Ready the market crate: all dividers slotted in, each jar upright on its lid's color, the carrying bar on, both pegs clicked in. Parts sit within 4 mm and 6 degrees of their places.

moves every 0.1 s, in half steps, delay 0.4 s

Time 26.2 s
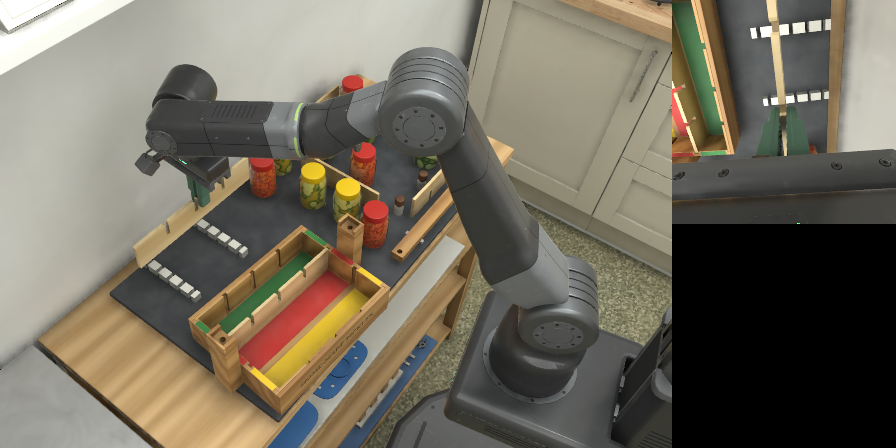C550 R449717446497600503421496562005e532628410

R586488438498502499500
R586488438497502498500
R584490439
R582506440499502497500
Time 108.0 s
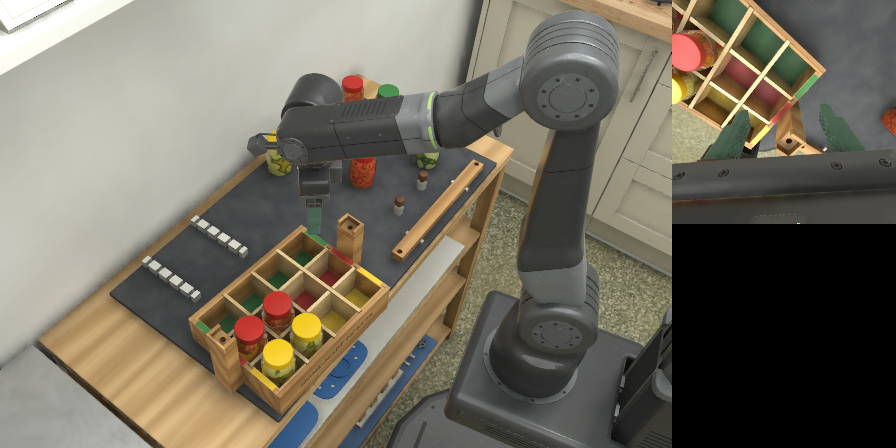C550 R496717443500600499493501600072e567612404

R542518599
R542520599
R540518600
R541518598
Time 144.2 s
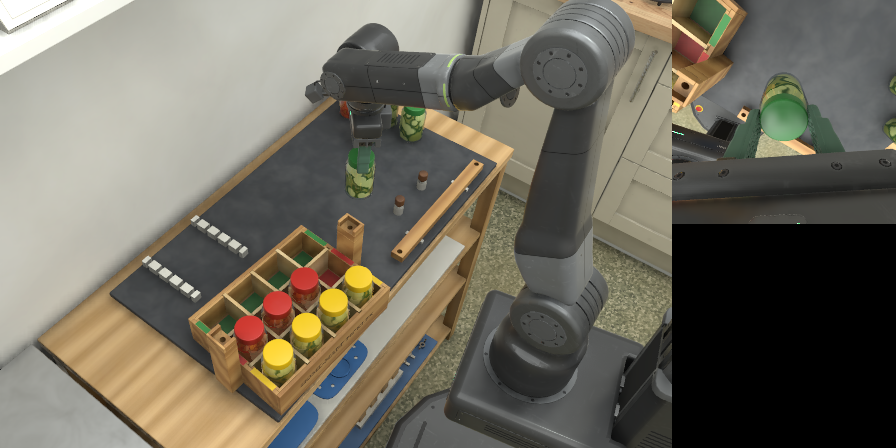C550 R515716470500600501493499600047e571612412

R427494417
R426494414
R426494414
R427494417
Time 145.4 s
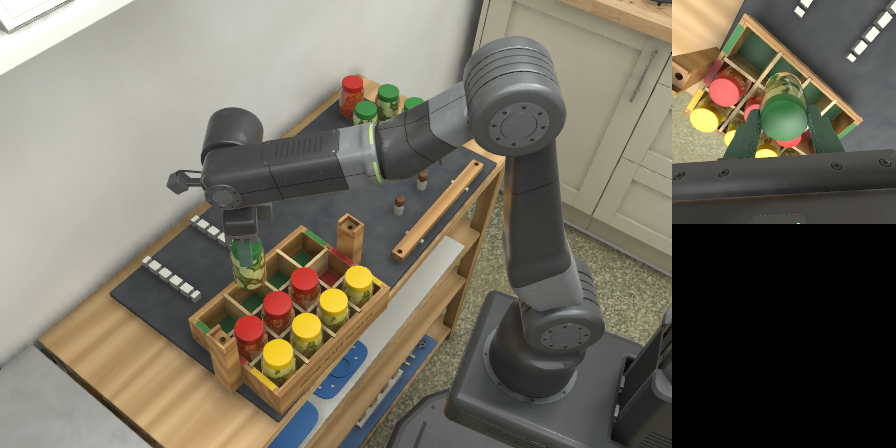C550 R465714413500600501493499600047e547619396

hold
hold
hold
hold
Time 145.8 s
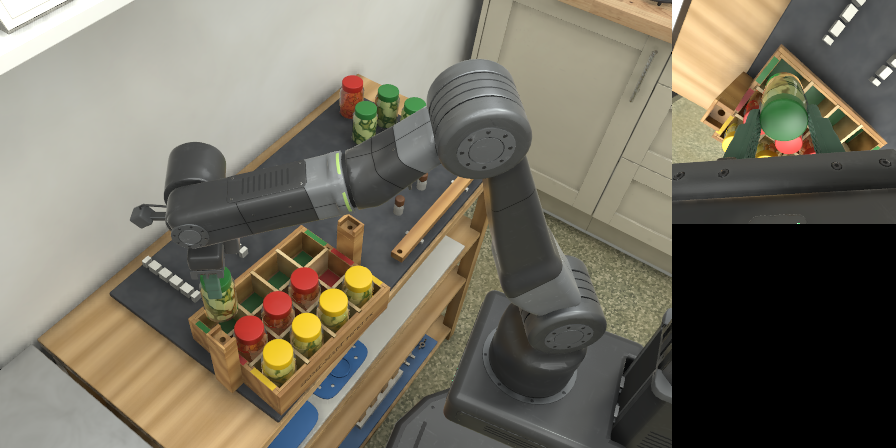C550 R458718405500600500493500600047e542622394

R503496499
R504496500
hold
R505496503
R503496502
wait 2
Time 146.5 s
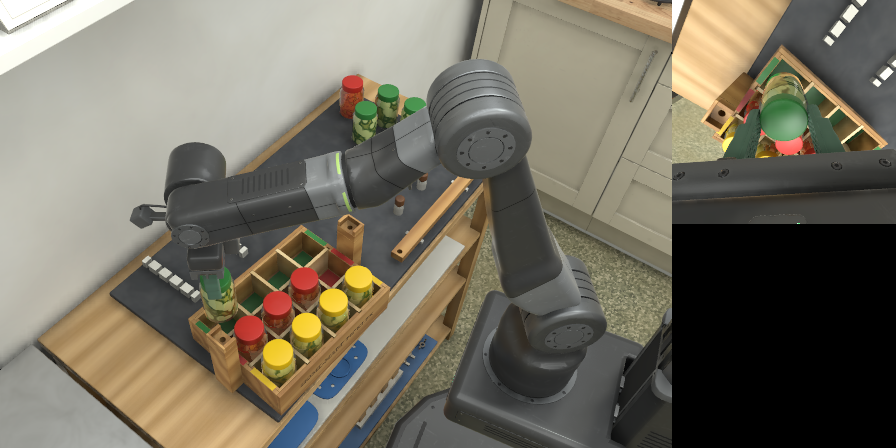C550 R458718405500600500493500600047e542622394

R502522501
R502550501
R502568501
R503570499
R503562499
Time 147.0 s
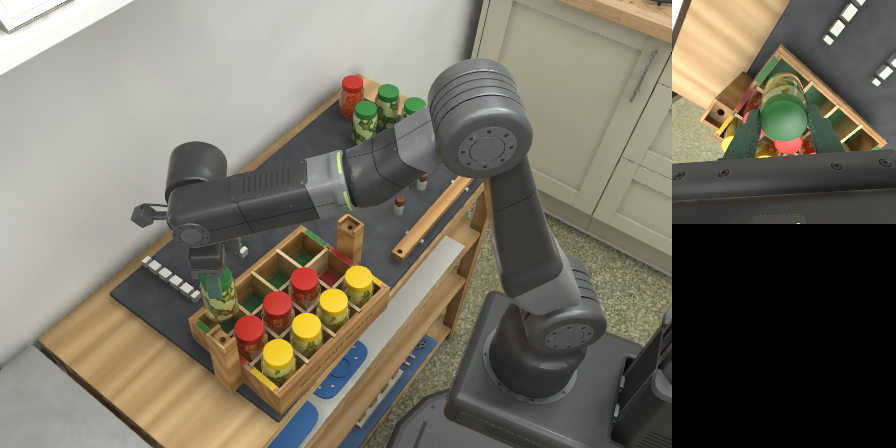C550 R458718405500600500493500600047e542621394

R503546499
R502524501
R503508499500500500512
hold
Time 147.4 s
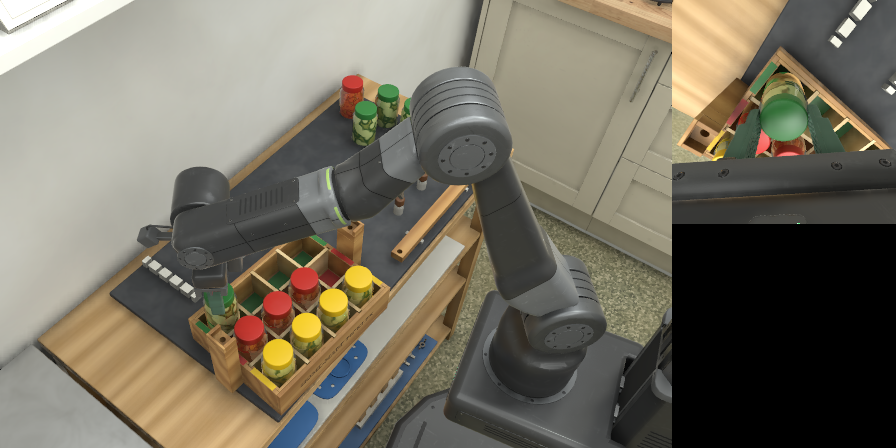C550 R458732405500600500493500600047e536625394

hold
hold
hold
hold
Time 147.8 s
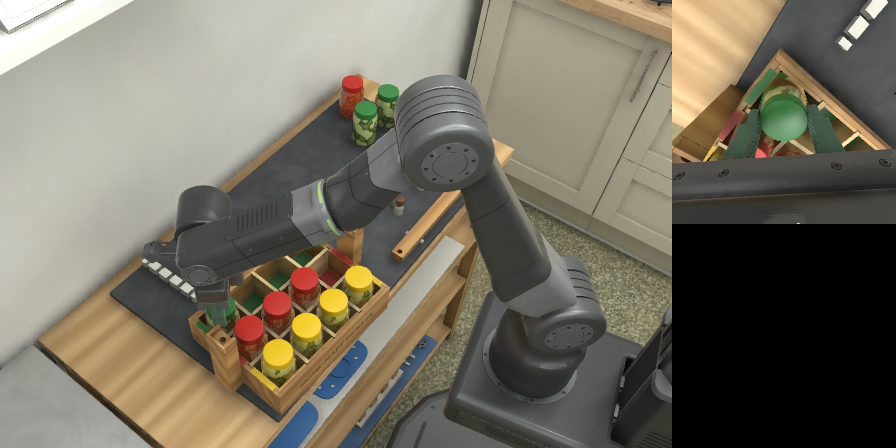C550 R458739405500600500493500600047e533627393

R503462502
R504424505499500502513
R512408522499500502500
R523418542
R537450570
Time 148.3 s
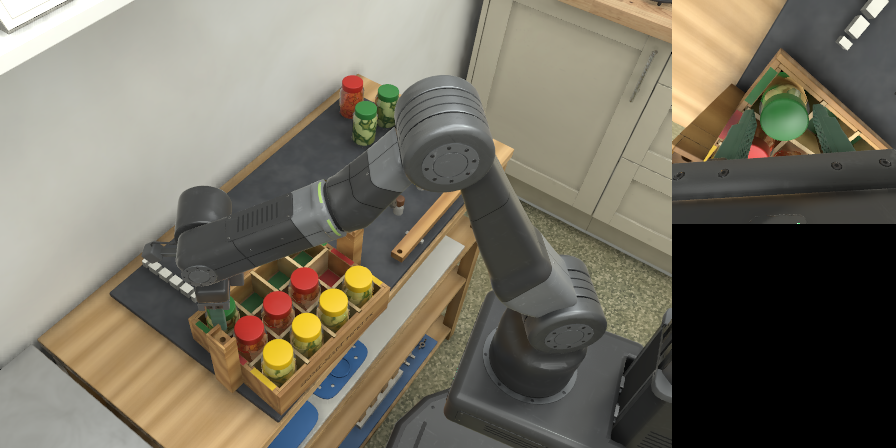C550 R458738405500600500493500600059e533627393

R546484589
R550502599
R551504600
R554506599
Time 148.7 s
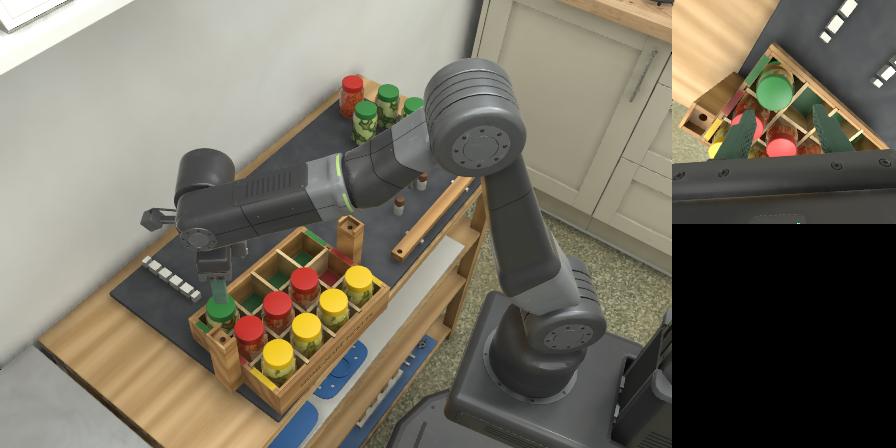C550 R460722410500600500493500600059e542621396

R552506598
R552506598
R551506600
R551506600
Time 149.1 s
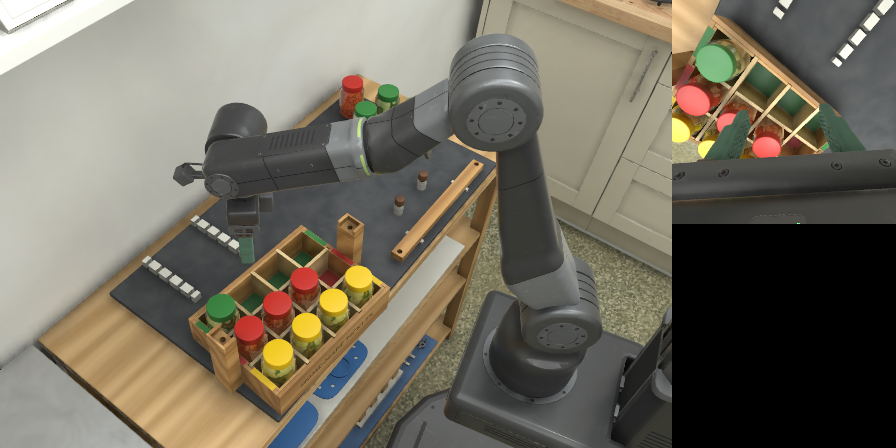C550 R470720430500600499493501600072e548619403

R551506597
R551506597
R552506598
R551508600
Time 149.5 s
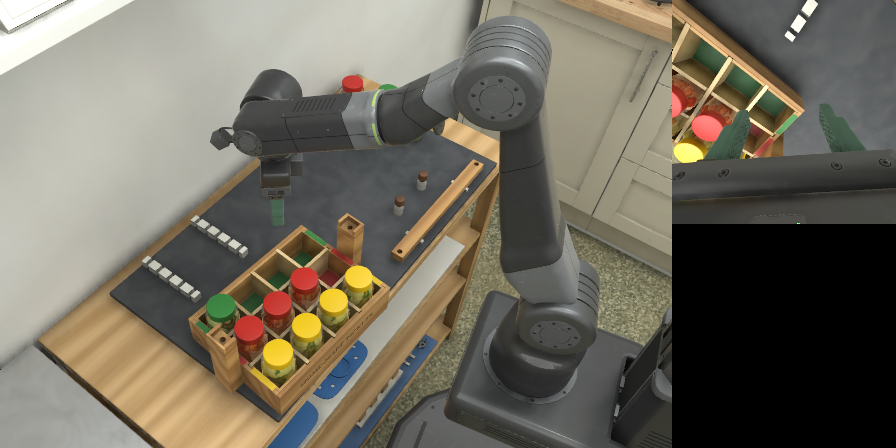C550 R481722452500600499493501600072e551618411

R550508599
R551506597
R551506597
R551506597
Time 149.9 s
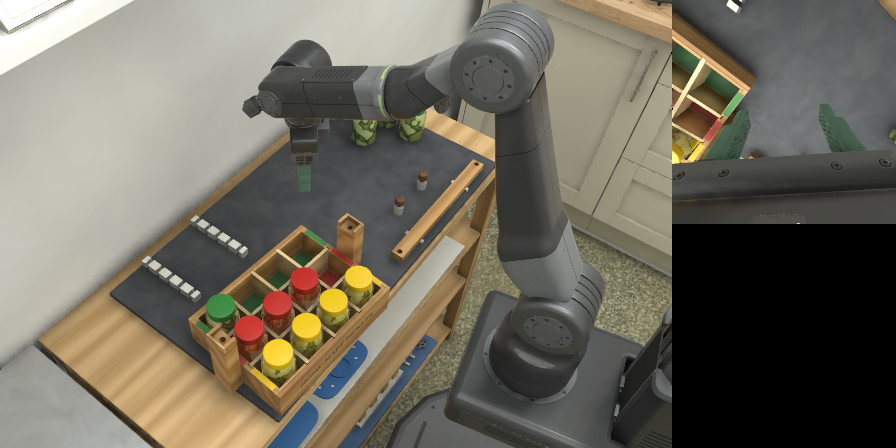C550 R492724473500600499493501600072e552619420

R551506597
R552504598
R551506597
R551506597
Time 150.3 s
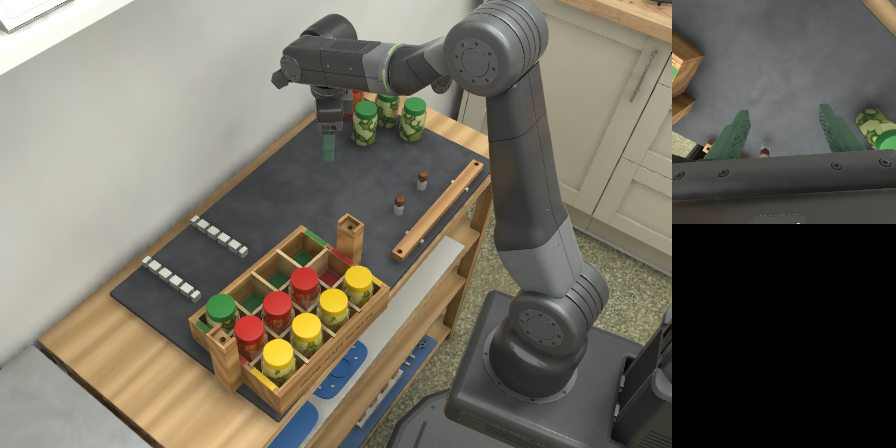C550 R502725495500600499493501600072e553623431

R548506593
R542504580
R533504560
R519500530
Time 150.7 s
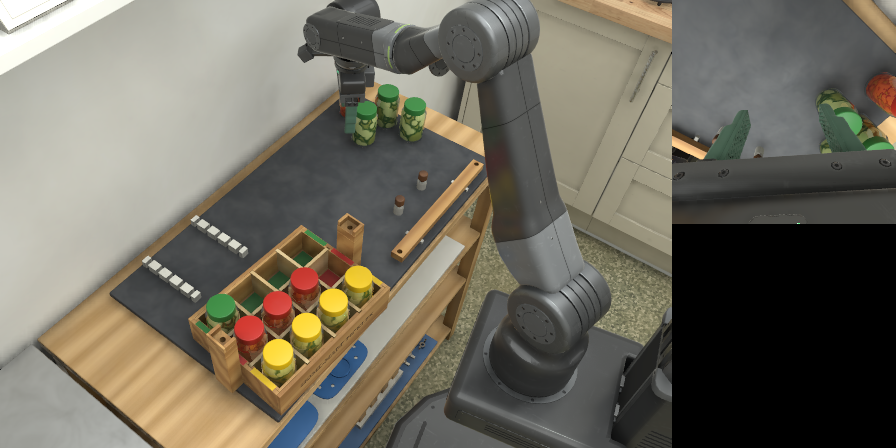C550 R513727517500600499493501600072e553628444

R507498507
hold
R499498497
hold
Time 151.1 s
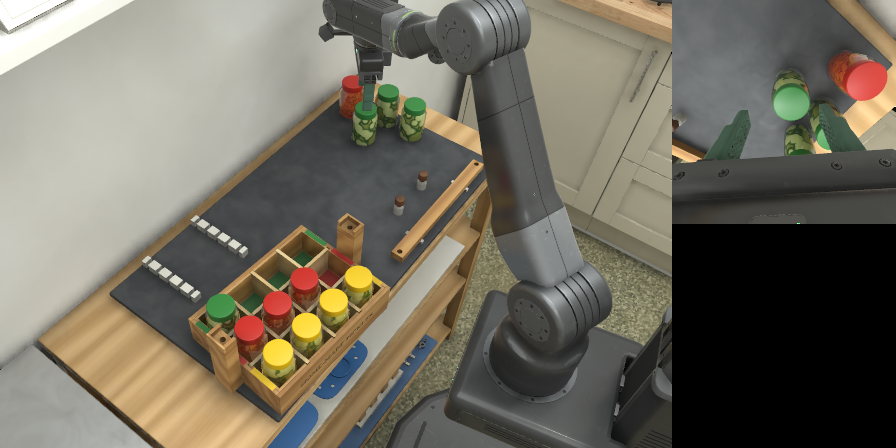C550 R522728534500600499493501600072e554634455

hold
hold
hold
R500498496
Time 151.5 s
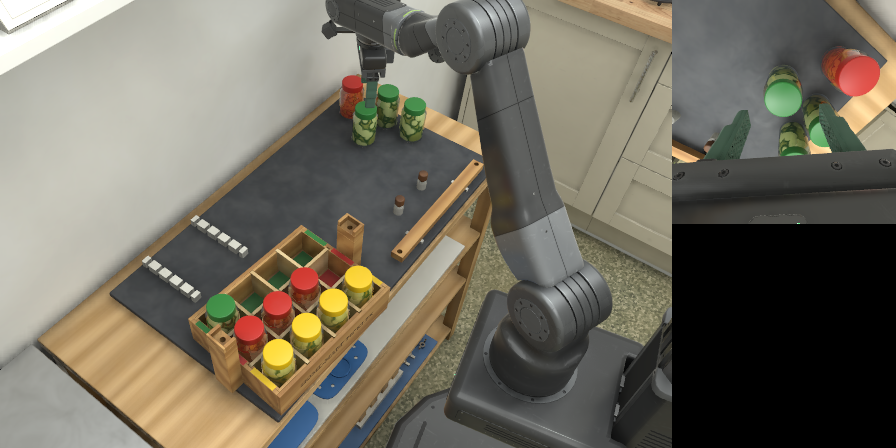C550 R522729536500600500493500600072e554635456

R499498494
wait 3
R501528498500500500492
R501556498
R501560498
R501544498
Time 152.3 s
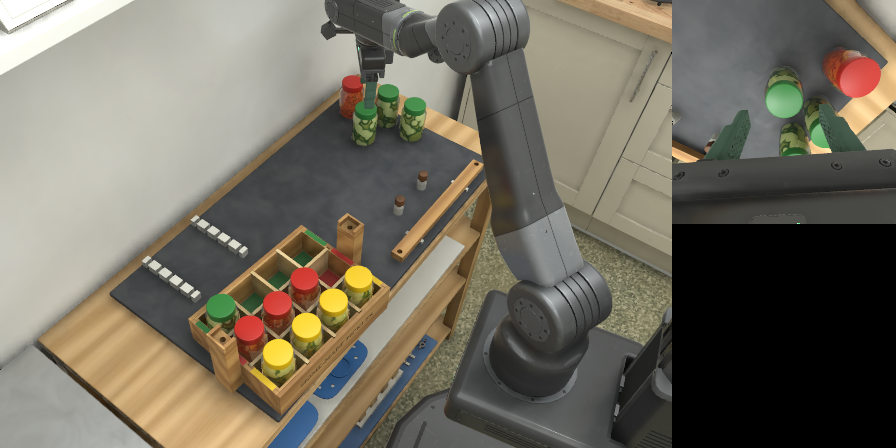C550 R522729535500600500493500600072e554635456

R500522496
hold
hold
R501498498500500500460
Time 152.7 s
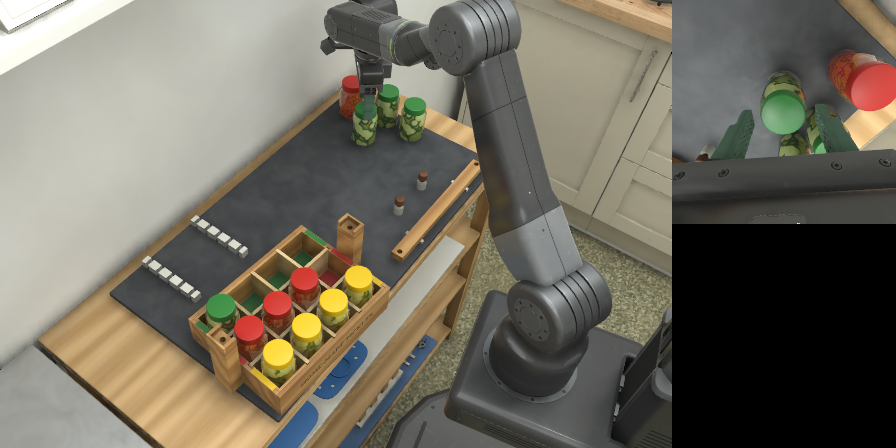C550 R522739535500600499493501600064e553638458

R501498498500500500460
R501498498500500500460
R502498497503500499490
R502498497503500499490
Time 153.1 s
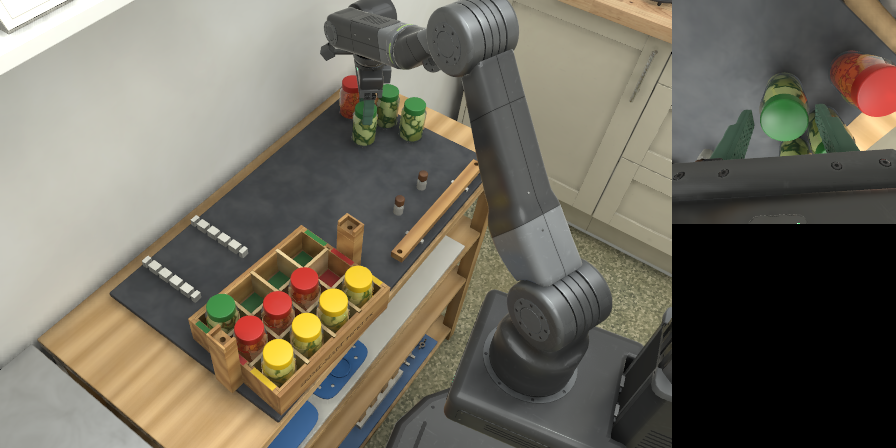C550 R522741535500600500493500600054e552639459

R501498498500500500490
hold
hold
hold
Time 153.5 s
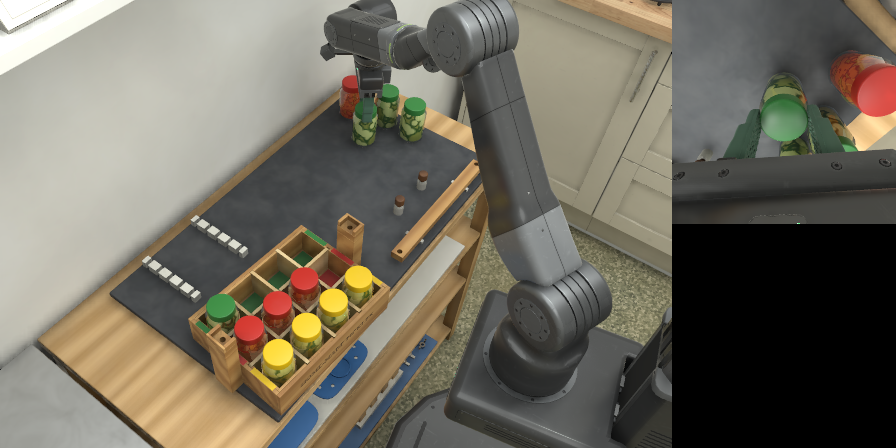C550 R522741535500600500493500600047e552638459

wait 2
R501474498
R501446498
R500414493
R496400483
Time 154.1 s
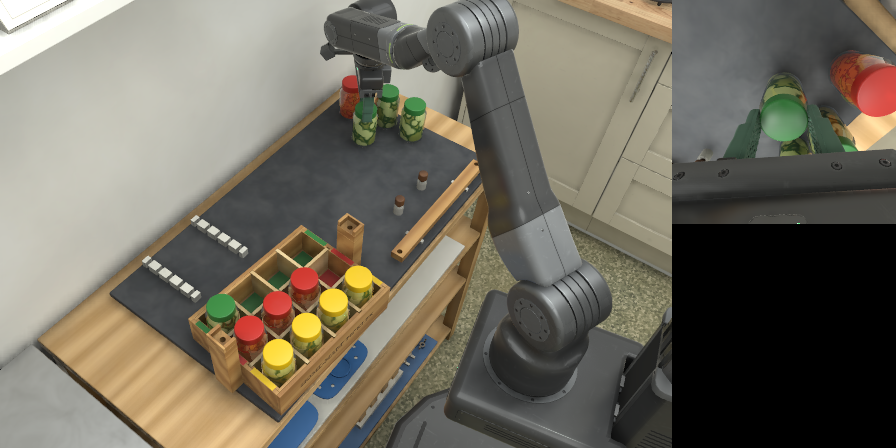C550 R522741535500600499493501600047e552639459

R481412455
R466440425
R458466404
R455480397
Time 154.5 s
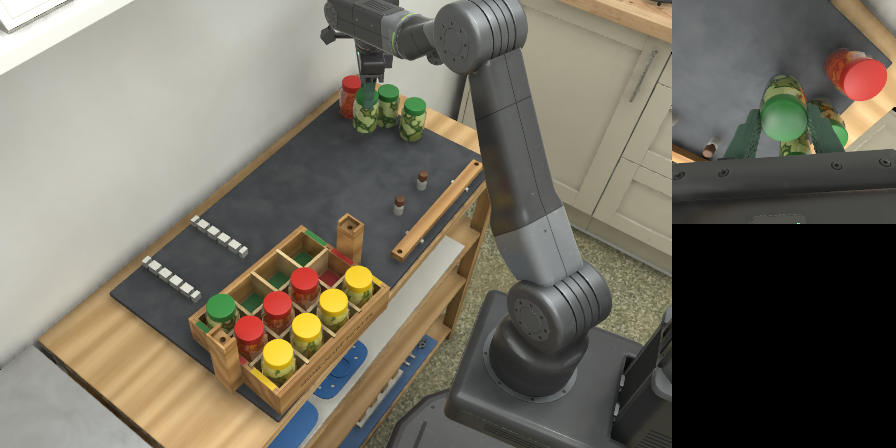C550 R522728535500600500493500600047e554635456

R454488396
R454490396
R455490394
R455490394
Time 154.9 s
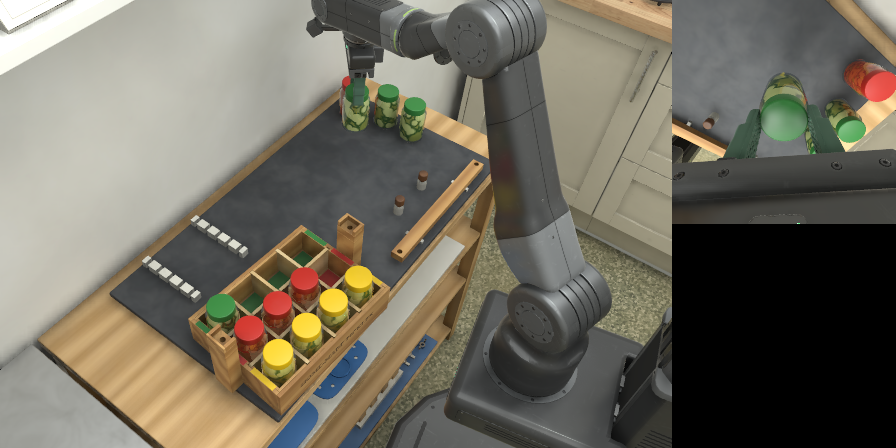C550 R514717518500600500493500600047e556627444

R455490394
R454490396
R454488396
R455490394
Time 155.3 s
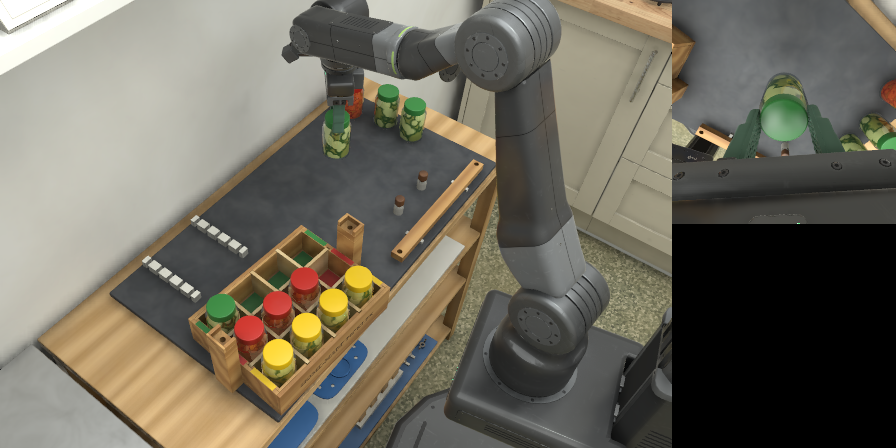C550 R504716496500600500493500600047e556621430

R455490394
R454490396
R454490396
R455490397
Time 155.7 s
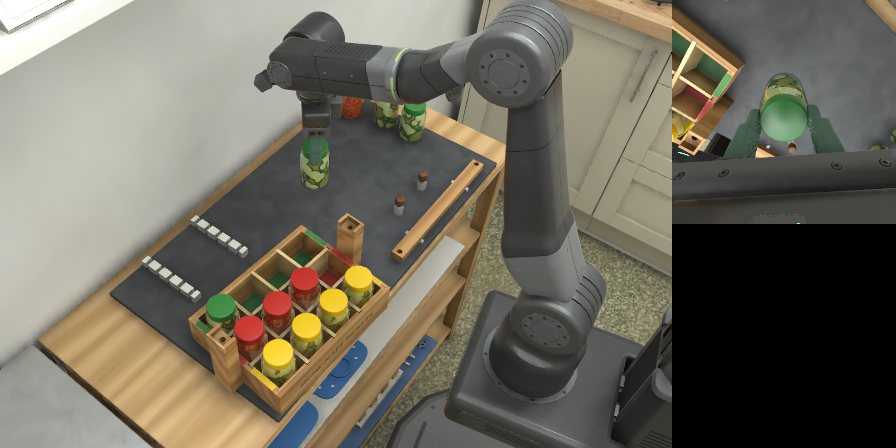C550 R494714474500600500493500600047e557617419

R455490397
R455490397
R454492396
R456494400
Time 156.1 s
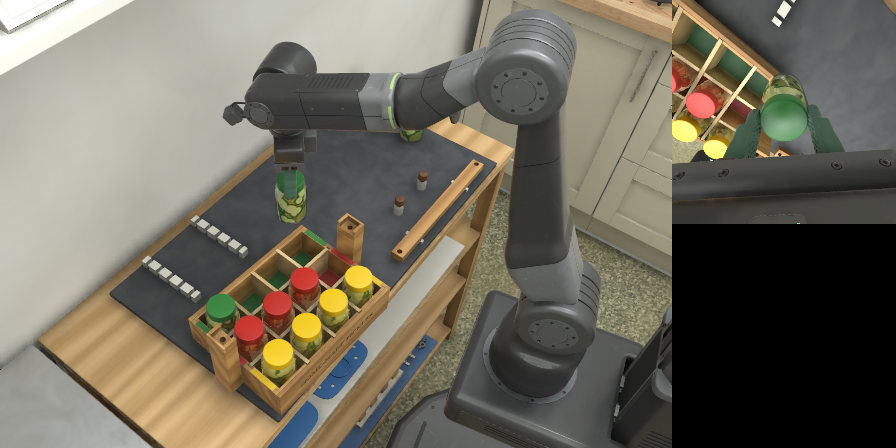C550 R484713451500600500493500600047e557616410

R463502416
R472506435
R486506466
hold
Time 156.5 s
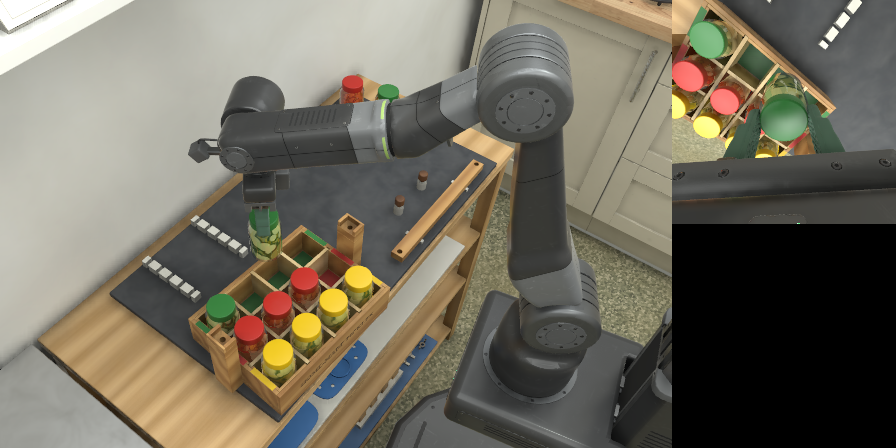C550 R474712429500600500493500600047e555616403

R502496501
hold
hold
hold
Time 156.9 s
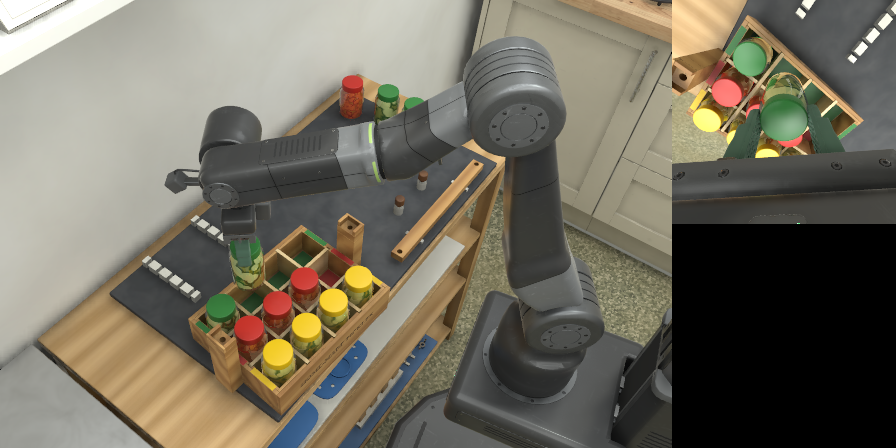C550 R469713417500600500493500600047e551617398

hold
R503496502
R505496503
R505498503
R503498502
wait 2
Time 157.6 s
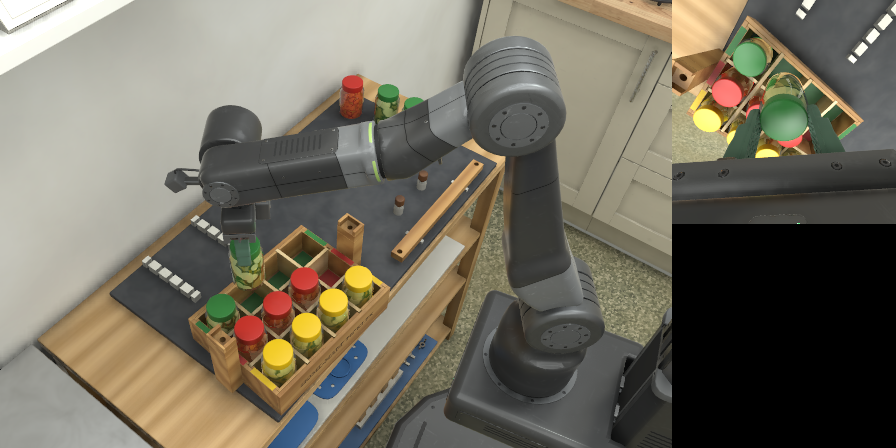C550 R469713418500600500493500600047e551617398

R503524499
R500554500
R500562500
R502554501
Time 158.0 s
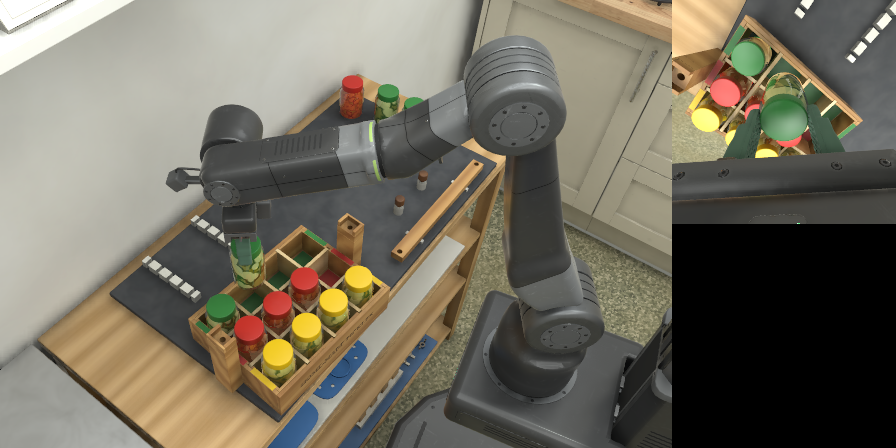C550 R469713418500600500493500600047e552617398

R504558500
R503564499
R501554498
R503538499
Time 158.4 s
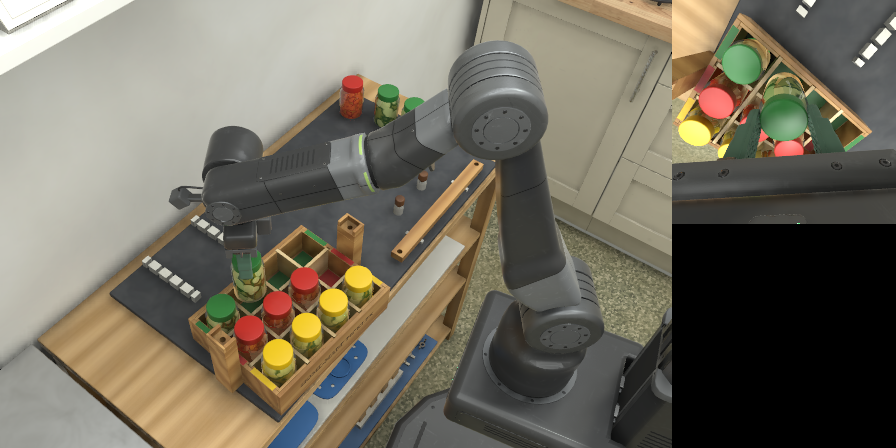C550 R468724418500600500493500600047e547619399

R504518500
R503506499500500500512
R502500501
hold
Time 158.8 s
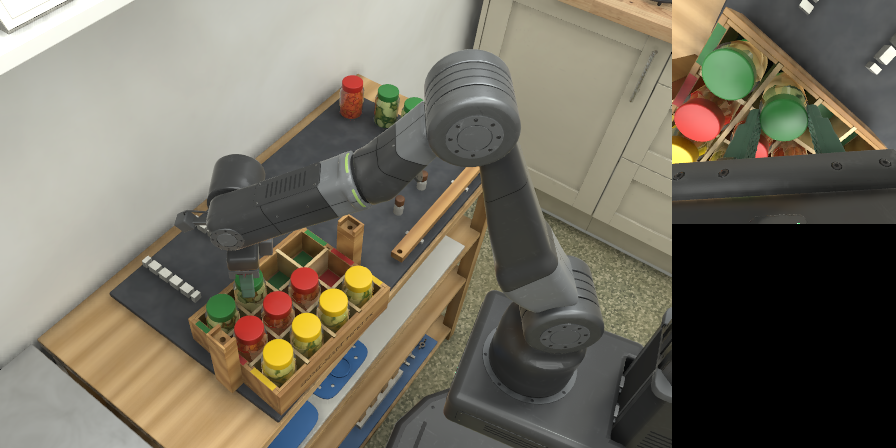C550 R469737418500600500493500600047e541622399

hold
R503498499
hold
hold
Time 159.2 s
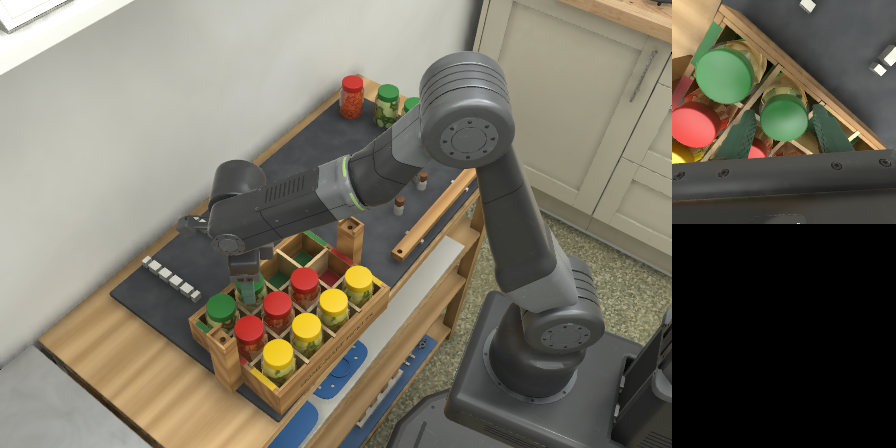C550 R469739418500600500493500600059e539623399

hold
R503462502
R507428507500500500513
R525426532
R542446561
R556472581
R561492587
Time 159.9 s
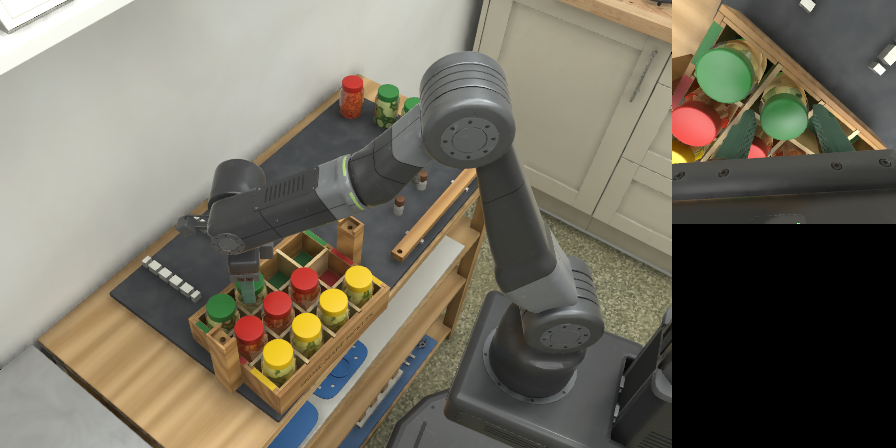C550 R469736418500600500493500600059e541622399

R562502590
R562502590
R562502590
R562504590
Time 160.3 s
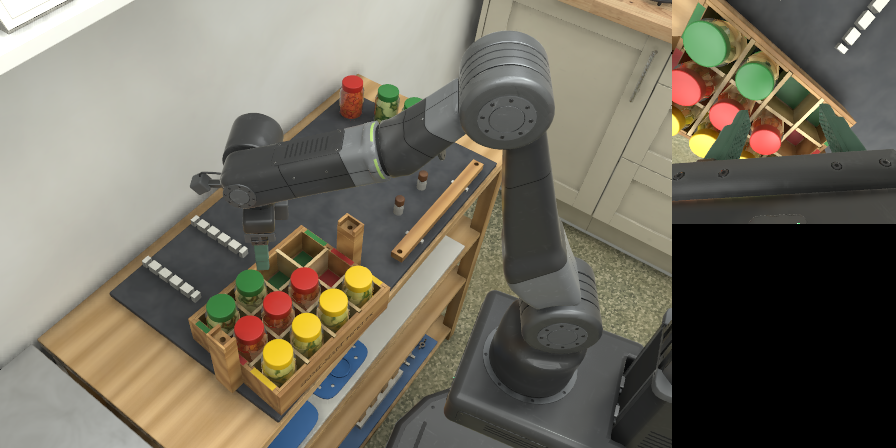C550 R476724430500600500493500600072e551618403

R562504590
R562502590
R562502590
R560502589
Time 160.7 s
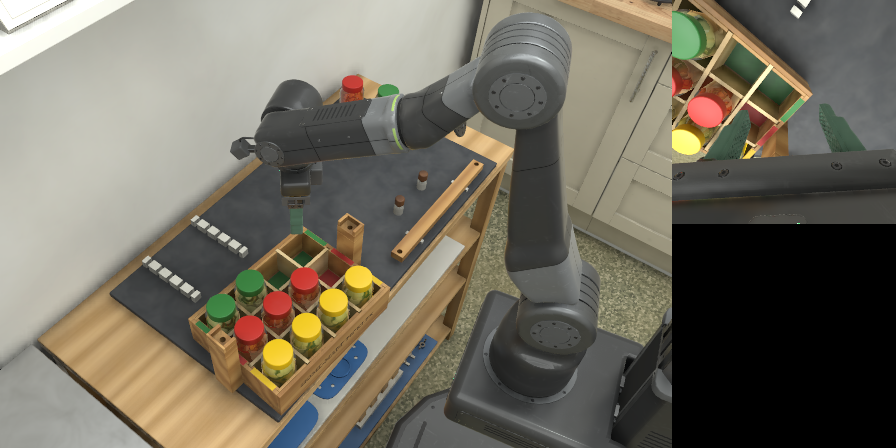C550 R489725449500600499493501600072e556616409

R561504587
R561504587
R562502590
R562502590
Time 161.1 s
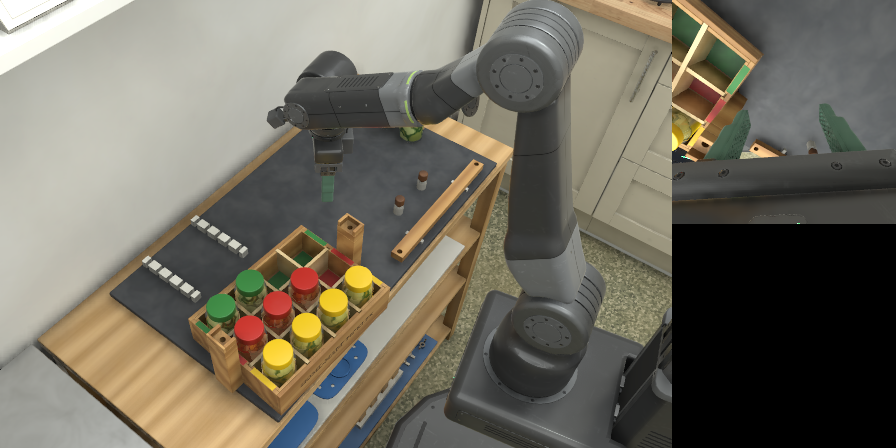C550 R502725469500600499493501600072e559616416

R560502589
R560502589
R561502587
R561502587
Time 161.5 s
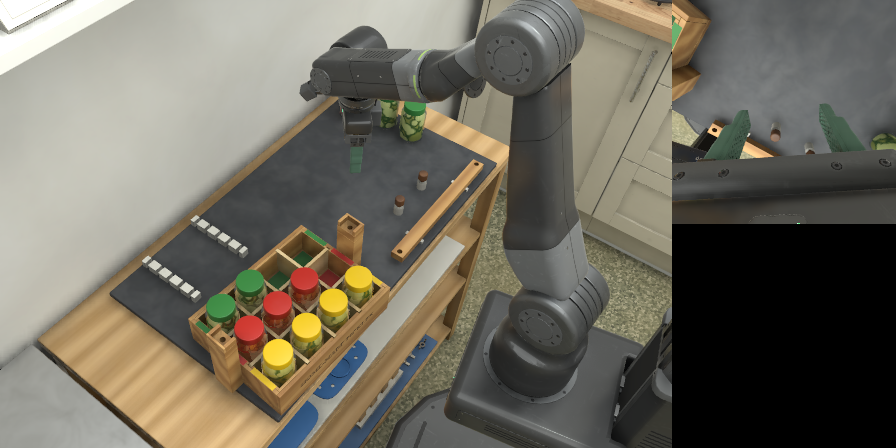C550 R515726488500600499493501600072e561618425

R561504587
R560502589
R561502587
R559502583
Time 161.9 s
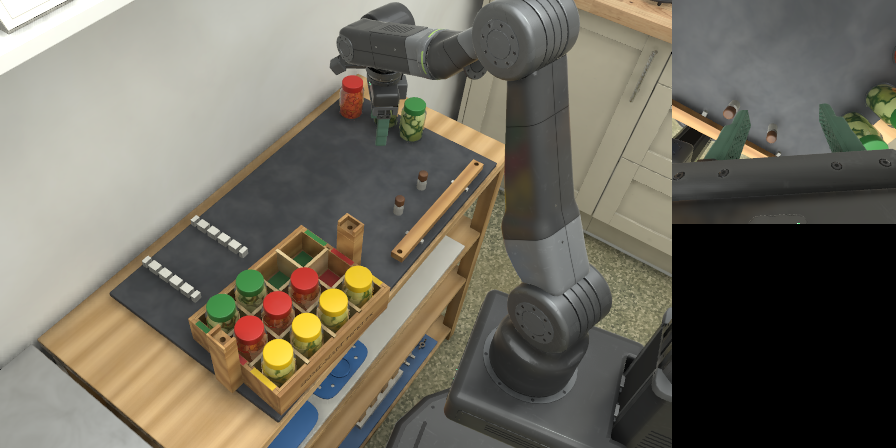C550 R528727508500600499493501600072e562621436

R550502571
R537500554
R520498529
R507498507
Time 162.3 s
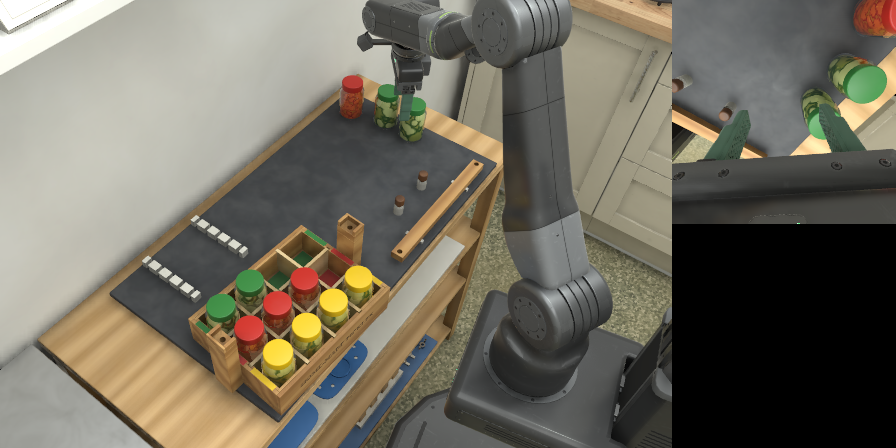C550 R541728528500600499493501600072e565627449

hold
hold
R501498498
hold
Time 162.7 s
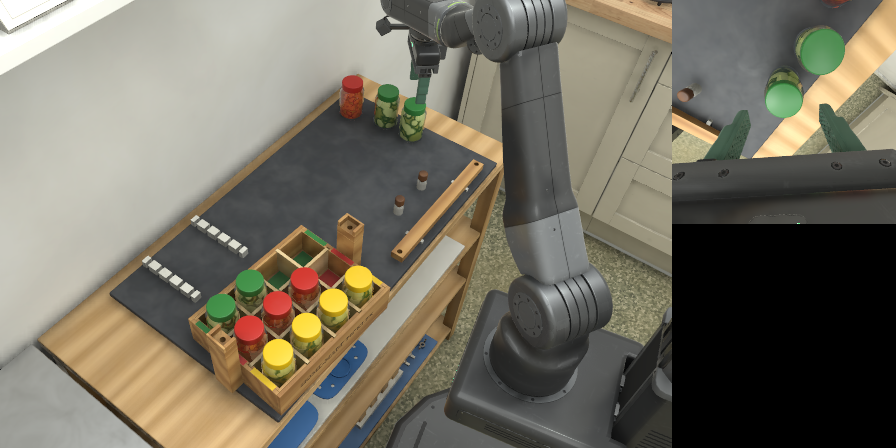C550 R549728540500600499493501600072e567631457

hold
hold
R500498496
R499498494
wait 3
R500528496502500501492
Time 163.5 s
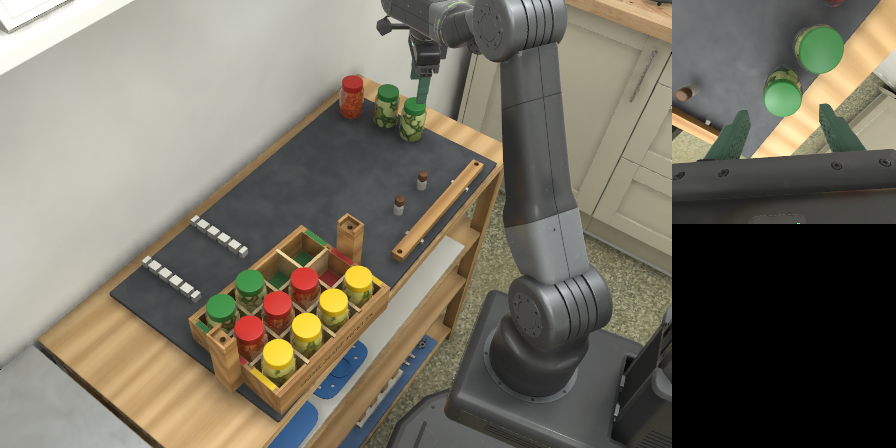C550 R550729540500600500493500600072e567631457

R500556496
R501560498500500500500
R501544498
R502524497
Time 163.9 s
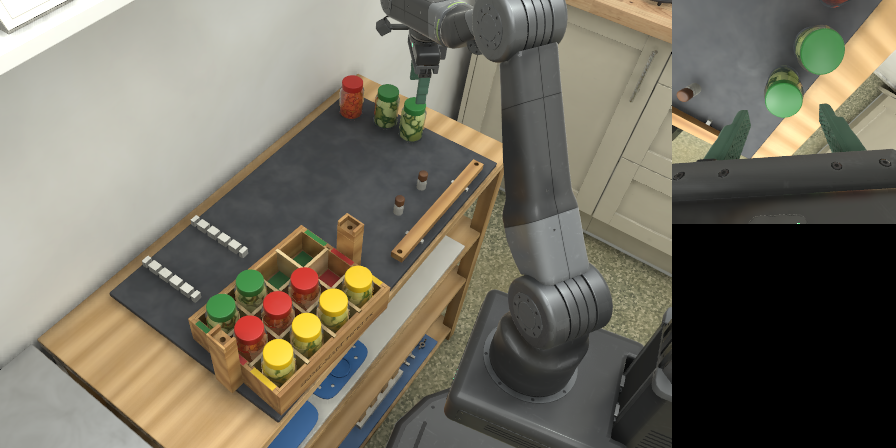C550 R549729540500600500493500600072e567631457

hold
hold
R501496498500500500460
R501498498500500500460
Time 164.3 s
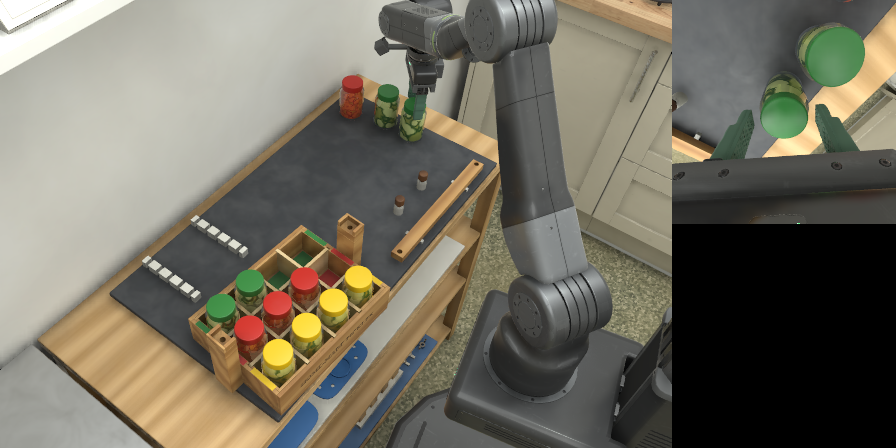C550 R549741539500600500493500600064e565634461

R499498497500500500460
R499498497500500500490
R499498497500500500490
R501498498502500501490
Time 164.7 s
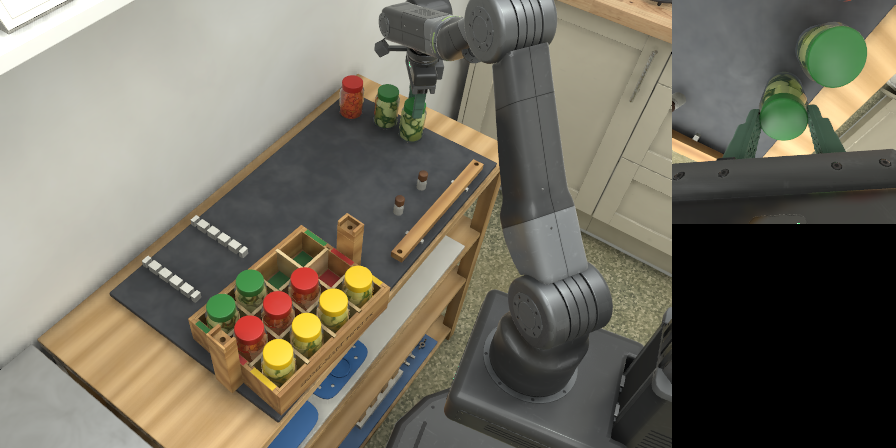C550 R549741539500600500493500600047e565635461

hold
hold
hold
hold
hold
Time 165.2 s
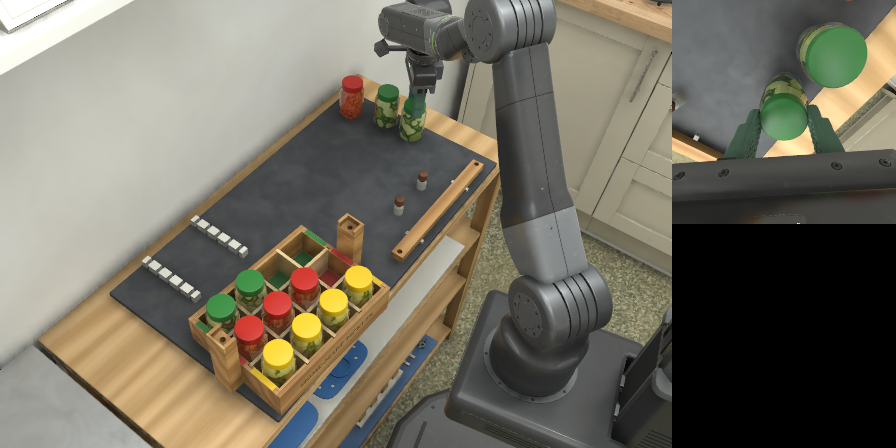C550 R549741539500600500493500600047e565635461

R499476497
R499452497
R500422496
R496406491
R482412468
R464434440
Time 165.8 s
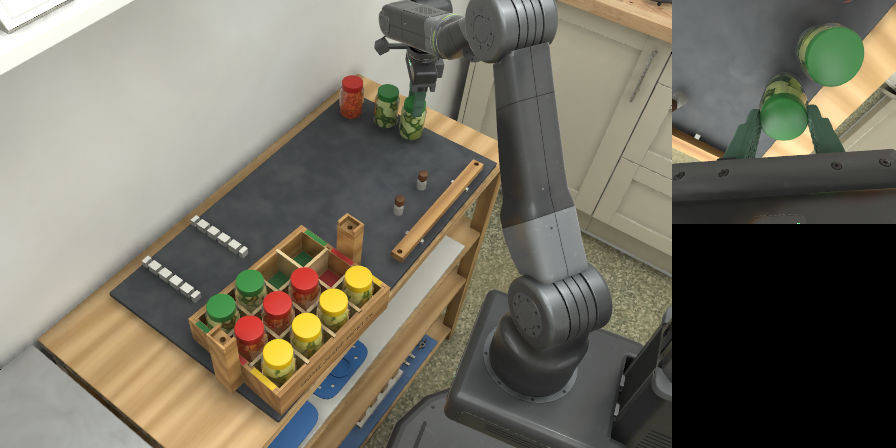C550 R549738539500600500493500600047e565634461

R451462420
R446482413
R445494410
R445496410
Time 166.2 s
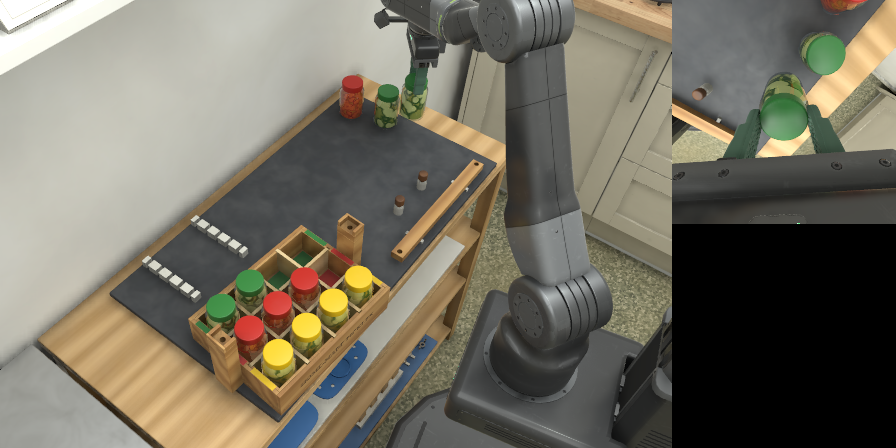C550 R545720533500600501493499600047e567626449

R444494409
R444494409
R444494409
R445494410
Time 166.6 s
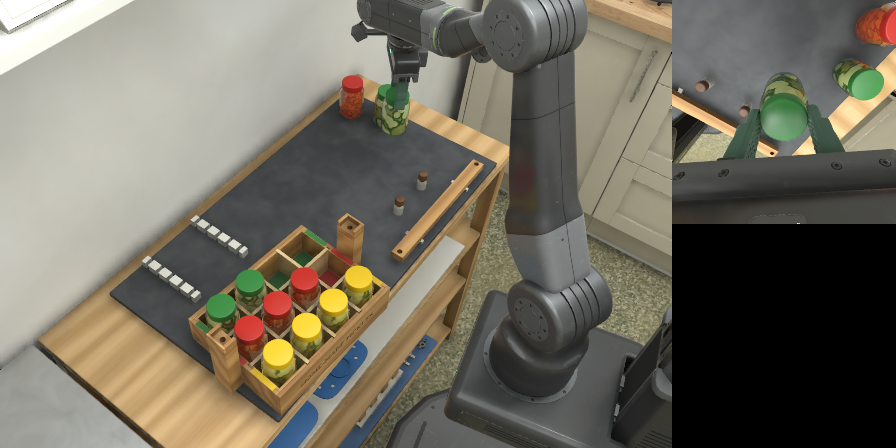C550 R535718517500600501493499600047e566621439

R445494410
R444494409
R444494409
R445494410
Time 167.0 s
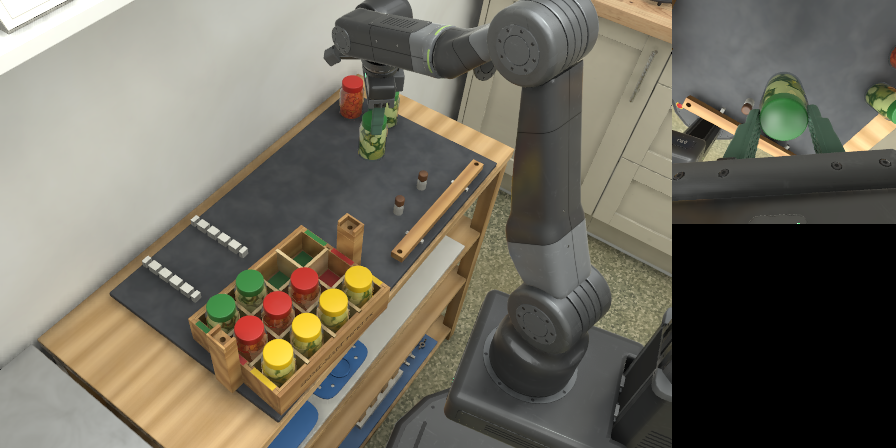C550 R521717495500600501493499600047e565616425

R445494410
R442494410
R444494411
R444494411
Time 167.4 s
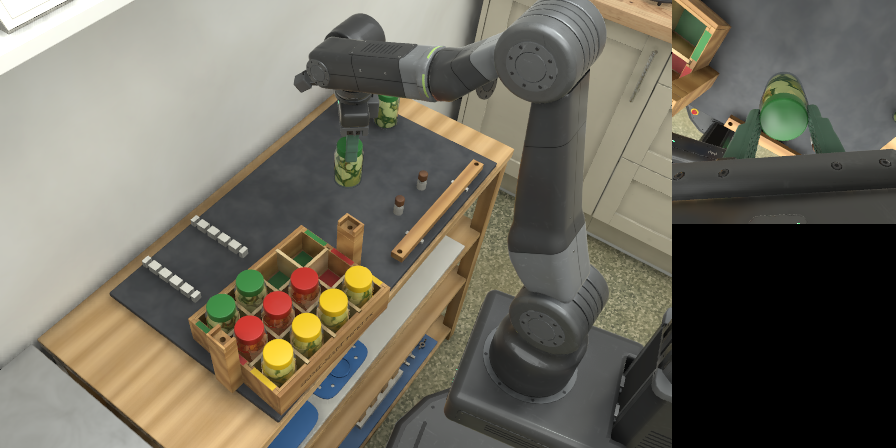C550 R510717478500600501493499600047e565615418

R445494410
R444496409
R444498411
R445500414
